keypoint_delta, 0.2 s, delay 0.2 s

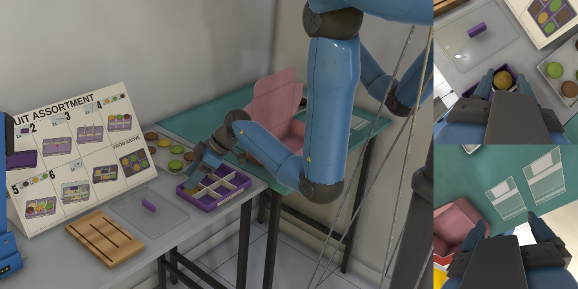R 423 722 1562, 0 100 0, 89 0 45, 94. L -56 795 1170, -57 82 -1, -2 -1 100, 52. Base. Camera 849, 1 50 86, 100 -3 0

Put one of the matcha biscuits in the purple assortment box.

R500500500 L477488558499500503502500493 B500500500
